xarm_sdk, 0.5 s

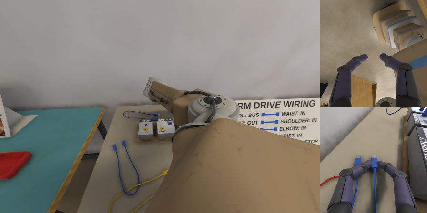R -30 -769 840, -60 -61 -52, -71 70 0, 9, tips 0 -11 145, 0 14 146. L 213 261 1084, -22 3 -98, -30 -95 4, 28, tips 0 23 146, 0 -22 147. Base. Head -65 38. Camera 59 -80 1346, 33 -71 -62, -91 -42 0
right.set_servo_cartesian([-30.3, -768.8, 840.1, -179.5, -58.9, -135.1])
right.set_gripper_position(59)
right.move_thumb(0.0, -11.3, 144.6)
right.move_index(0.0, 14.0, 145.8)
left.set_servo_cartesian([213.1, 261.0, 1084.0, 177.8, 12.7, -17.9])
left.set_gripper_position(189)
left.move_thumb(0.0, 22.7, 146.1)
left.move_index(0.0, -21.9, 146.6)
base.move(0.0, 0.0, 0.0)
head.move(-64.9, 38.0)

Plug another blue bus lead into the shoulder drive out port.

right.set_servo_cartesian([-2.0, -733.5, 913.3, -187.4, -43.5, -124.8])
right.set_gripper_position(0)
right.move_thumb(0.0, 18.5, 125.0)
right.move_index(0.0, -31.5, 111.5)
left.set_servo_cartesian([213.4, 261.5, 1083.9, 177.8, 12.6, -17.9])
left.set_gripper_position(195)
left.move_thumb(0.0, 23.5, 146.4)
left.move_index(0.0, -22.3, 146.9)
